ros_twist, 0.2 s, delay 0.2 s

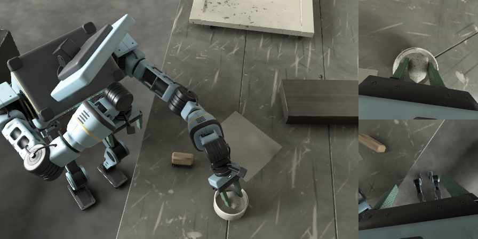R 430 31 204, 0 0 -100, 0 -100 0, 110. L 815 213 71, 57 -1 -82, 0 -100 1, 48. Camera 1145 -325 1347, -45 38 -80, 63 77 1

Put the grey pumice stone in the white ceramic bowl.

right_twist: {linear: {x: 0.000, y: 0.000, z: 0.000}, angular: {x: 0.00, y: 0.00, z: 0.00}}
right_gripper: {position: 0.110}
left_twist: {linear: {x: 0.004, y: 0.002, z: -0.080}, angular: {x: 0.00, y: 0.00, z: 0.00}}
left_gripper: {position: 0.038}
